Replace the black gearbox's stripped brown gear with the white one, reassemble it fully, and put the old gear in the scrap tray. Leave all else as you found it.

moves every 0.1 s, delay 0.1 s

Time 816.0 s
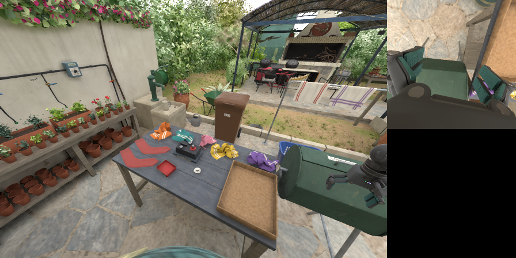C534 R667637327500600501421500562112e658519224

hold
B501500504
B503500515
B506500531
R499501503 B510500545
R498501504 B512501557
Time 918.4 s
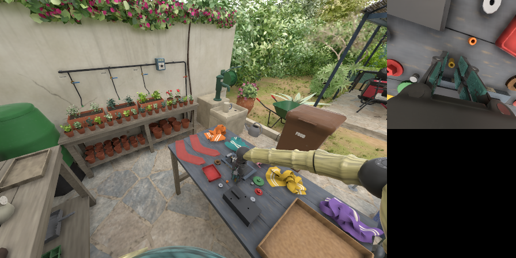C534 R574694386500600500444500583026e627573299

hold
R499500499500500500474
hold
R500500500
hold
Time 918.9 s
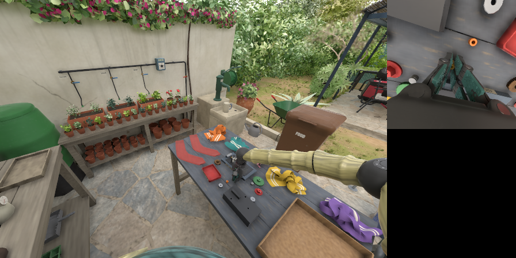C534 R574694386500600500444500583008e627573299

hold
hold
R500494500
R500486502
R502476511
R504468521
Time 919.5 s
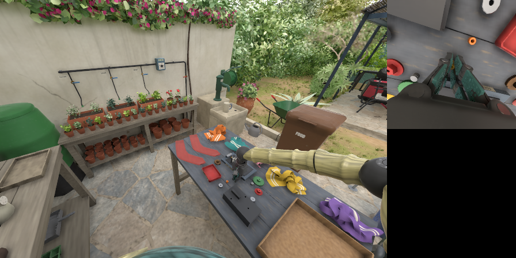C534 R574690387500600500444500583008e627570299

R506464534
R508465544e482492512
R509469549
R509473551
R509480549
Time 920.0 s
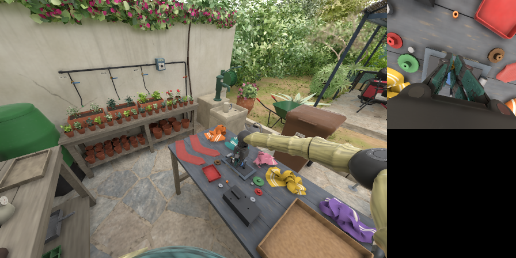C534 R578672408499600499444500583008e617569306

R510487545
R507501535
R504513523
R502517512
R502515504
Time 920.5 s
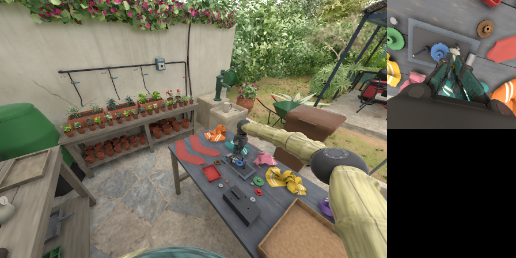C534 R581671427499600499444500583008e603579314

R501509500
R500503499
hold
hold
hold
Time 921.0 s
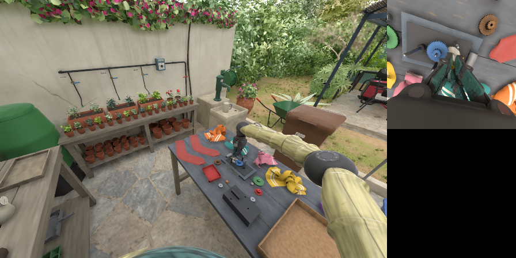C534 R582674427500600500444500583008e603581314

hold
R499501499
R499502499
R500504499
R500504500
R500505500
R499505500
